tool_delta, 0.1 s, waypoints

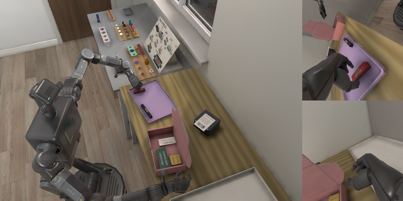R 148 1220 517, 27 55 79, 95 0 -32, 14, tips 15 26 124, 15 67 125, 7 43 74, -10 40 66, -22 39 59. L -130 1370 1299, 45 88 15, -31 0 95, 26, tips 15 -18 124, 15 -75 125, 6 -43 74, -10 -40 66, -21 -39 60. Base. Camera 2304, -2 76 65, 100 2 0

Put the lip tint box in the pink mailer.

R500500500500500500499t499500500i500500500m500500500r500500500l500500500 L507500513500500500484t500488500i500511500m499500500r500500501l501500500 B500500500
